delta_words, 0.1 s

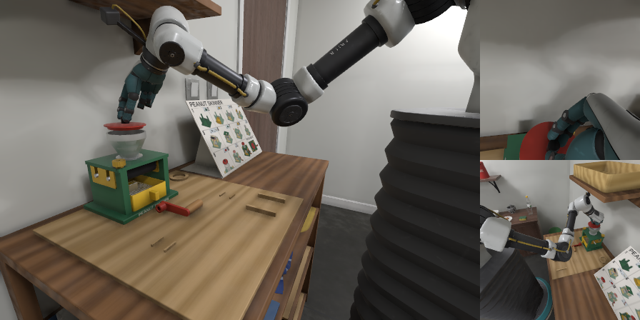R -273 63 552, -32 93 -20, -55 -1 84, 11, tips 15 27 125, 24 53 126, 6 53 125, -11 43 56, -22 42 51. Base. Camera 303, 1 29 96, 100 -2 0

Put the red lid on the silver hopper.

R away 1 close 11t501507499i499495498m500497499r500500500l500500500 B500500500
